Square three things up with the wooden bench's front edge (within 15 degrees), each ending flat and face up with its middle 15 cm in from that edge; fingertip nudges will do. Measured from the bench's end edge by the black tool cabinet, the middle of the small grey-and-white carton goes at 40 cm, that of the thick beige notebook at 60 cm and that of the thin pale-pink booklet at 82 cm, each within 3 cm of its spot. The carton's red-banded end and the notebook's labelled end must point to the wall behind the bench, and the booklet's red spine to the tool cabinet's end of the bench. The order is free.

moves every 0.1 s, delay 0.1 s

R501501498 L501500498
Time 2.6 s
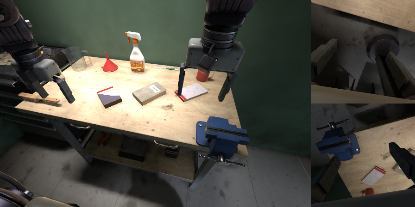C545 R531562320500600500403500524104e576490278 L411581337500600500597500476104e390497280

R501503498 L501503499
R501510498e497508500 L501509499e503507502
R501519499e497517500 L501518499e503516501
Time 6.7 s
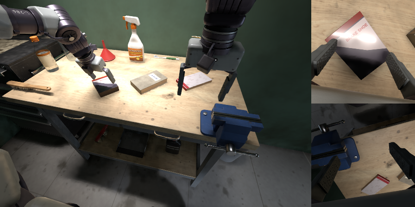C545 R531562320500600500403501524104e576490278 L433598391511594533595500469104e407511310

hold
R501501498
L501501499
L500506501
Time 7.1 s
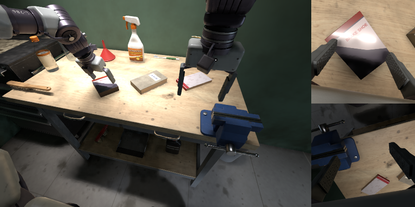C545 R531562320501600500403501524104e576490278 L433598391511594533595500469104e407511310

L499511504500500501500
L499514504
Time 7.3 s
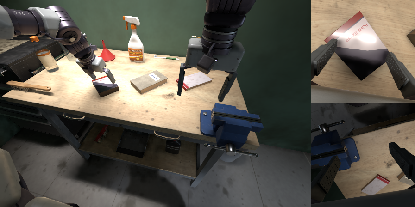C545 R531562320500600500403501524104e576490278 L433599392511594533595500469104e407511310

L499513503
L500511501
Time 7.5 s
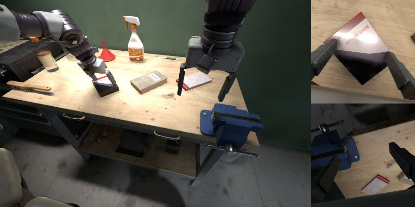C545 R531562320501600500403501524104e576490278 L433602393510594532595501469104e408513312

L500509500
hold
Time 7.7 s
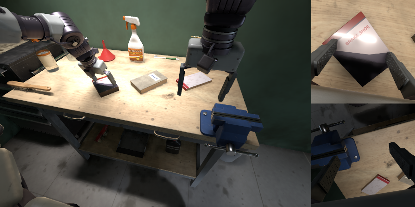C545 R531562320500600500403500524104e575490278 L433602394511594533595500469104e408514313

L499510500500500501500
L498510499500502501500
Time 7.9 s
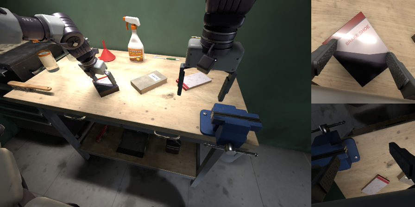C545 R531562320500600500403500524104e575490279 L433603394511594533595500469104e408514314

L496511499500504501500
L492511498499509501500
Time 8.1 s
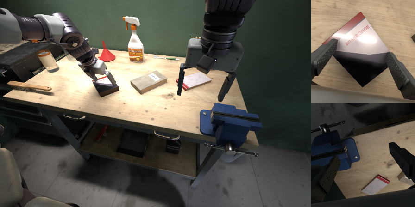C545 R531562320500600500403500524104e575490279 L433602394511594533595500468104e408514313

L488511497499513501500
L485510496499516501500
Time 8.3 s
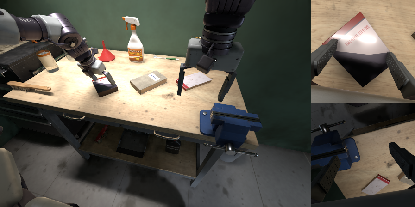C545 R531562320500600500403500524104e575490279 L431602394513594533592500462104e407515313

L482511495499518501500
L481511495499519501500
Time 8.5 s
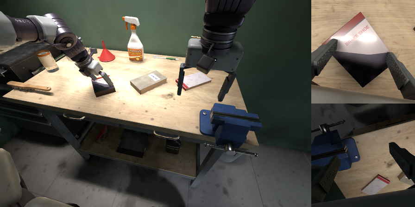C545 R531562320500600500403500524104e575490279 L429602394517593531588500452104e405515312

L481511495499520501500
L481511495499520501500
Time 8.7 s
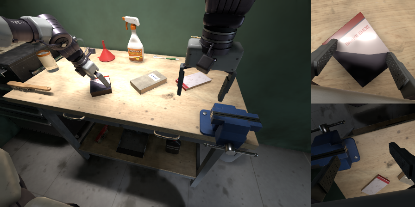C545 R531562320500600500403500523104e575490279 L426602393521593529581500441104e403516312

L481511494498519502500
L480511494498519502500
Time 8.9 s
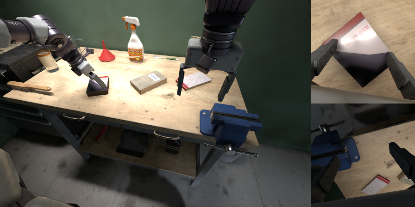C545 R531562320500600500403500523104e575490279 L423602393525593526572500430104e403517311

L480511494498519502500
L481511495499519501500
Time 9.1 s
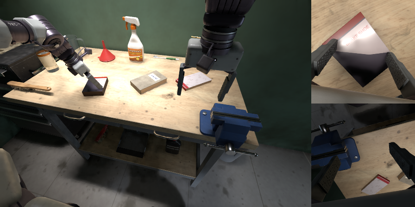C545 R531562320500600500403500523104e575490279 L420602392528593522562500422103e403517312

L481511495499519501500
L482511495499517501500
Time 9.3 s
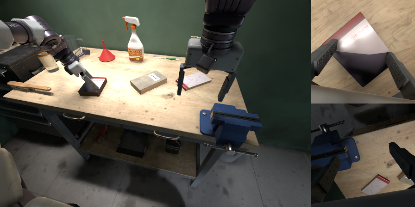C545 R531562320500600500403500524104e575490279 L417602392531593518551500414103e403518313

L484511495499515502500
L488511496499511502500
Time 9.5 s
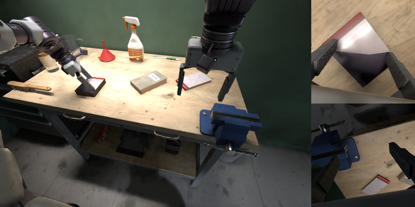C545 R531562320500600500403500524104e575490279 L414602391533593515541500409103e404520314

L491511497499507502500
L494511497
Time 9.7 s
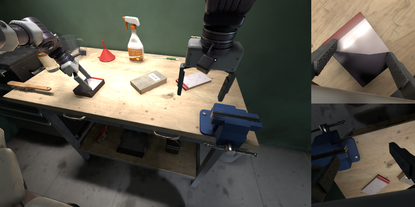C545 R531562320500600500403500524104e575490279 L413602391533593512535500406103e405521315

hold
hold
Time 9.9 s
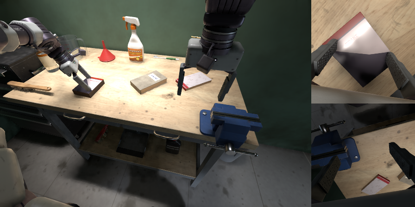C545 R531562320500600500403500524104e575490279 L412602391533593512533500406103e405521315

R497502504501494500500e496496497 L496505497
R494503509503486501500e492491493 L496497496
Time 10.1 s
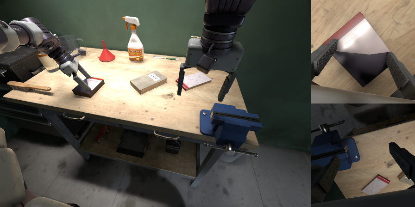C545 R531562320500600500403500523104e575490279 L412602391533594512533500406103e405521315

R489504519506473501500e486487491 L495481491
R485505526509462500500e482490495 L497464485
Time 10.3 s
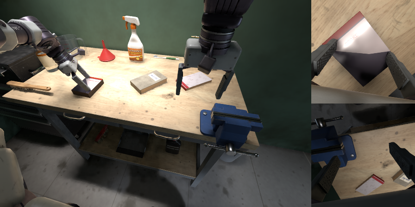C545 R530563322500600502401499511104e574489277 L412602389533594511533500406104e406520314

R483505533512455498500 L497452479
R482506537513454497500 L497452476
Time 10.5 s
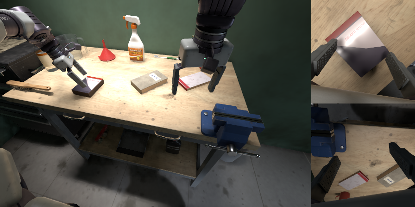C545 R527564328499600508401500483104e572487275 L411593386533594511533500406104e406515311

R480505542514455496500 L497459478
R478504544515455494500 L497469482
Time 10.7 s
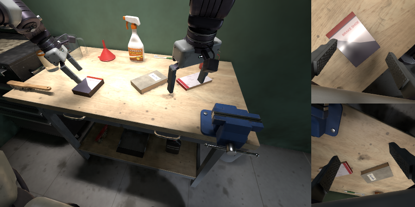C545 R523564336497599516412505453104e568487277 L410584383532594512533500406104e404509307

R478503544515456492500 L498480486
R478502543515457490500 L499488490
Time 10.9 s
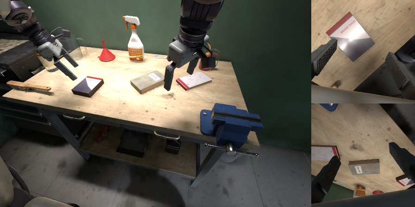C545 R519565345496597524430514430104e563488279 L409578379532594512533500406104e404504303

R478502543516457488500 L501494494
R478502543517456486500 L501498497
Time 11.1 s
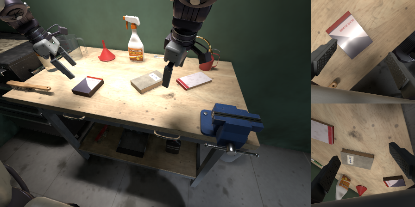C545 R514565354494595532455526415104e559489281 L409576378532594511533500406104e404502301

R479505543517455484500e474507508
R479507542518455482500e477512511
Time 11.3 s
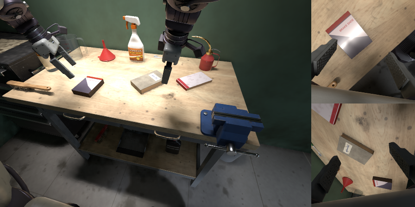C545 R510566363493591540485539409104e554490282 L409576378532594511533500406104e404501301

R479508542518454480500e483520517
R479509541518453479500e490528522
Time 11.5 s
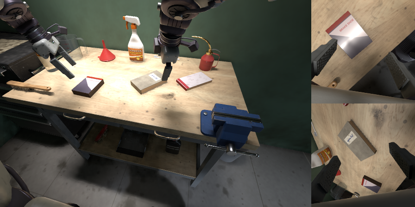C545 R506567371491588547519548414104e550492284 L409576378532594511533500406104e404501301

R480513542519453476500e490532524
R480518541520454474500e490537525
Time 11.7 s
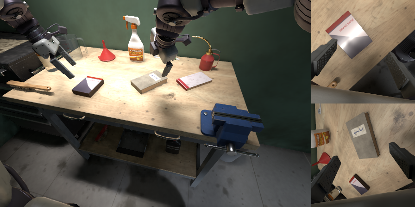C545 R502569380487583554552552432104e548497288 L409576378532594511533500406104e404501301

R480524540520457473500e487541525 L501500498
R481529537520461472500e487544523
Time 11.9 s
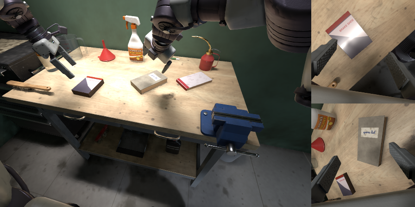C545 R498572388484579560578547459104e546503293 L409576378532594511533500406104e404501301

R483536532520466472500e486547522
R486541526517472473500e486549518
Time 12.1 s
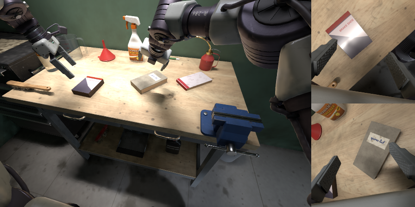C545 R494578395483574565593533487104e543511297 L409576378532594511533500406104e404501300

R491542518513479478500e486544515
R495537510508486483500e487537510
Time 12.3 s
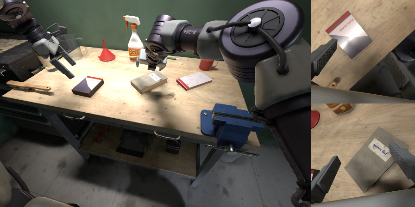C545 R491587401483570570598516507104e541521301 L409576377532594511533500406104e404501300

R499527504505491488500e491527507
R500516500502495493500e494517503
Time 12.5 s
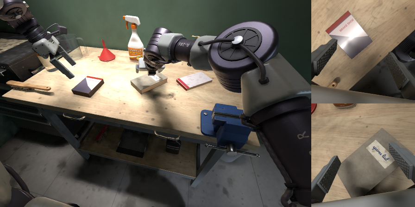C545 R490593402485569571598505517104e539528303 L409576377532594511533500406104e404501300

R502507499501498497500
R501503498
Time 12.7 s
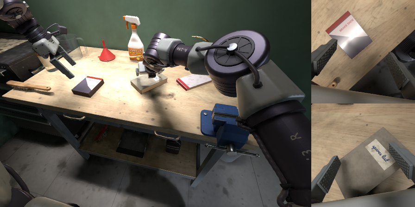C545 R490596403485568571598501520104e539531304 L409576377532594511533500406104e404501300

hold
hold
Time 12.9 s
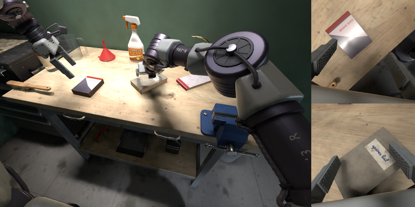C545 R490596403485568572598500520104e538532304 L409576377532594511533500406104e404501300

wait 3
R502501496
hold
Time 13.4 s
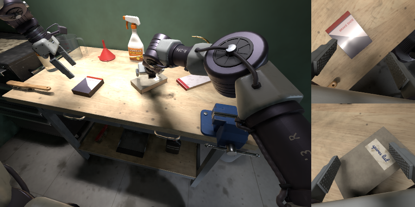C545 R490596403485568572598500520104e538532304 L409576377532594511533500406104e404501300

hold
hold
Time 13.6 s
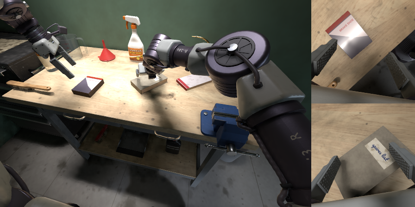C545 R490596402485568572598500520104e539531304 L409576377532594511533500406104e404501300

hold
R503506498500499500500
R505511497500498501500
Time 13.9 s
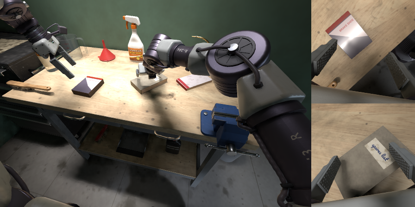C545 R490596402485568572598501520104e539531304 L409576377532594511533500406104e404501300

R505514497
R504512497
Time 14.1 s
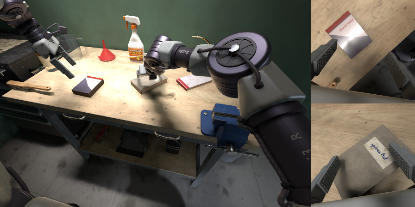C545 R491598402484568571598501521104e541532304 L409576377532594511533500406104e404501300

R503509498
R501506498
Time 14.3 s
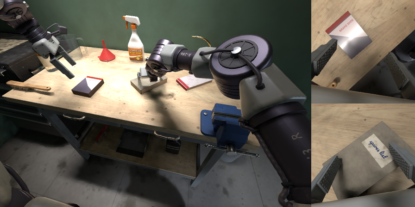C545 R491601402484568571598501521104e542534305 L409576377532594511533500406104e404501300

R499507497500498500500
R496509495499496500500
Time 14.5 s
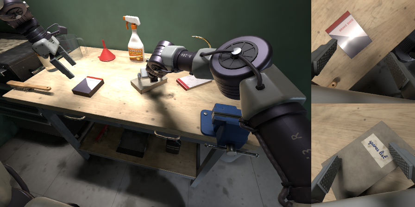C545 R492601402484568572598501521104e542534305 L409576378532594511533500406104e404501301

R489510490499493501500
R480510485498489501500
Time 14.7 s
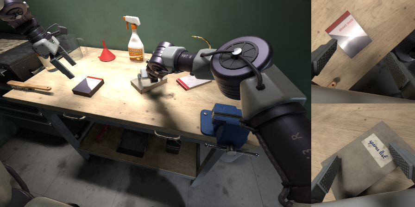C545 R491601402483567572597500523104e543534306 L409576378532594511533500406104e404501301

R472511479497484501500
R468511476497481501500
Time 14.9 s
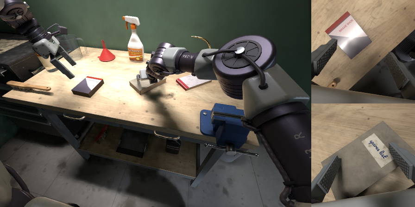C545 R488601401479566572596500528104e543533306 L409576378532594511533500406104e404502301

R467511475497480501500 L500501499
R467511474497480500500
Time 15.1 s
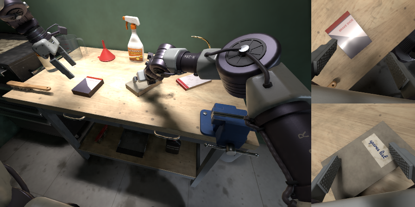C545 R483601397471566569592500539104e545533306 L409576378532594511533500406104e404502301

R467511474496480500500
R467511474496480500500
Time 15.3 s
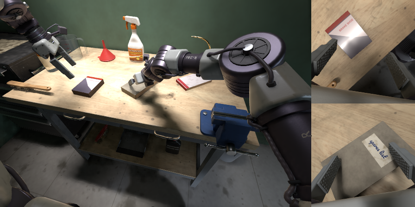C545 R477601394463566565587500550104e546532306 L409576378532594511533500406104e404502301

R467511473497480500500 L500500499
R467511472497480500500
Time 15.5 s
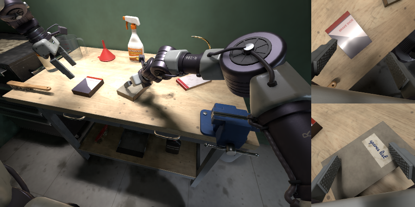C545 R472601390455566560580500560104e546532306 L409576378532594511533500406104e404502301

R470511474497481500500
R473512477497483499500
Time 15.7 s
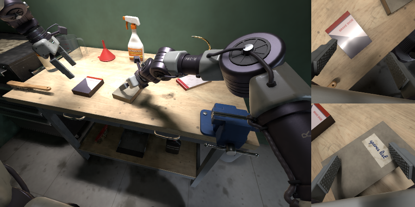C545 R466601386448566554572500569103e546533306 L409576378532594511533500406104e404502301

R478512481497487499500
R485512485497491499500
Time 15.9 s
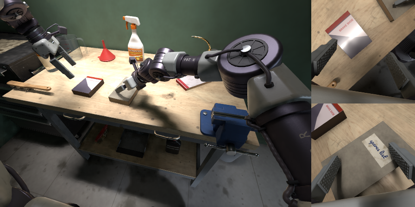C545 R461601382443566549565500576103e545533306 L409576378532594511533500406104e404502301

R490512488497494499500
hold
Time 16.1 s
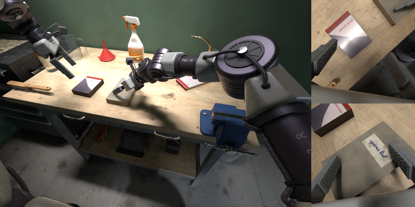C545 R458601381440566545560500580103e544534306 L409576378532594511533500406104e404502301

hold
hold
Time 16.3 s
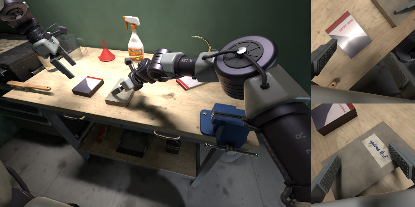C545 R457601380439566544559500581103e544534306 L409576378532594511533500406104e404502301

R499505495497499498500
R503498496498500498500
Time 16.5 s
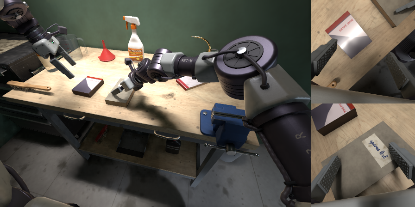C545 R457601380439566544559500581103e544534306 L409576378532594511533500406104e404502301

R513485499
R527472504
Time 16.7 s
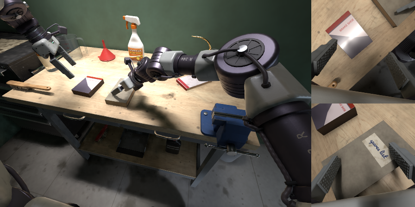C545 R458601379441568543559500581104e544533305 L409576378532594511533499406104e404501301

R545468510499501499500
R556474513498502498500
